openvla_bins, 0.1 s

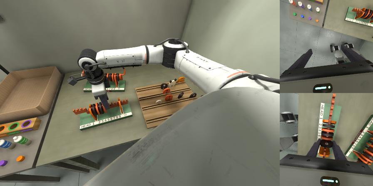R -179 53 564, -1 65 76, -30 -73 61, 50. L -399 174 171, 0 65 76, 79 -47 40, 128. Base. Head -38 49. Camera 587, 0 -65 -76

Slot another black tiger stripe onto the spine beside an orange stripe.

128 133 134 128 128 128 81 128 128 128 128 128 128 255 128 128 128 128 128
